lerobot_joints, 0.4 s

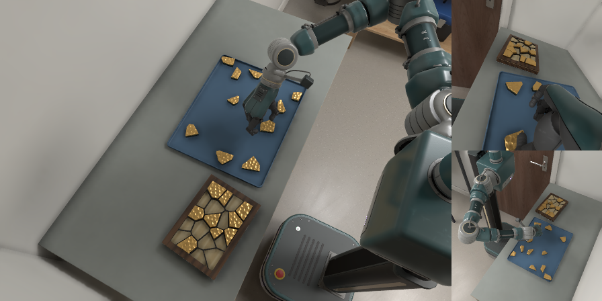R joints 94 69 -114 114 118 -46 -38, 405 -161 918, -23 8 -97, 36 93 -1, 32, tips 16 14 109, 16 79 109, 7 44 74, -10 40 66, -21 39 60. Torso joints 711. Base. Camera 299 309 1759, 19 -38 -91, -89 -45 0
{"j1.pos": 94.3, "j2.pos": 69.0, "j3.pos": -114.5, "j4.pos": 113.5, "j5.pos": 118.3, "j6.pos": -45.8, "j7.pos": -38.1, "grip.pos": 33, "thumb_x.pos": 15.9, "thumb_y.pos": 14.5, "thumb_z.pos": 108.7, "index_x.pos": 16.0, "index_y.pos": 79.4, "index_z.pos": 109.3, "middle_x.pos": 6.5, "middle_y.pos": 43.8, "middle_z.pos": 74.2, "ring_x.pos": -10.0, "ring_y.pos": 40.3, "ring_z.pos": 65.7, "little_x.pos": -21.1, "little_y.pos": 39.2, "little_z.pos": 59.8, "t1.pos": 711.5, "forward.pos": 0.0, "left.pos": 0.0, "turn_left.pos": 0.0}

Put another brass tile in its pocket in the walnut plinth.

{"j1.pos": 85.9, "j2.pos": 65.3, "j3.pos": -105.5, "j4.pos": 93.6, "j5.pos": 128.3, "j6.pos": -80.3, "j7.pos": -76.5, "grip.pos": 33, "thumb_x.pos": 15.9, "thumb_y.pos": 14.4, "thumb_z.pos": 108.7, "index_x.pos": 16.0, "index_y.pos": 79.4, "index_z.pos": 109.4, "middle_x.pos": 6.6, "middle_y.pos": 43.9, "middle_z.pos": 73.6, "ring_x.pos": -10.1, "ring_y.pos": 40.2, "ring_z.pos": 65.6, "little_x.pos": -20.7, "little_y.pos": 39.0, "little_z.pos": 59.3, "t1.pos": 707.5, "forward.pos": 0.0, "left.pos": 0.0, "turn_left.pos": 0.0}
